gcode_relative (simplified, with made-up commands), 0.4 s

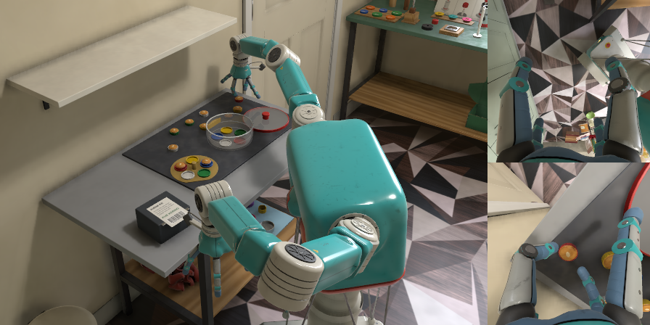R 241 -848 54, 1 -6 -100, 67 74 -4, 45, tips 0 -30 123, 92 0 112, 0 29 123, -96 0 109. L 371 227 146, 1 0 -100, 0 -100 0, 126, tips 0 73 123, 73 0 123, 0 -73 123, -73 0 123. Base. Camera 369 1126 1081, -6 -82 -57, -100 7 0

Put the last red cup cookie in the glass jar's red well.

T1 G91 G1 X1.9 Y-1.2 Z-4.1 A0.0 B0.0 C0.0 S45.5
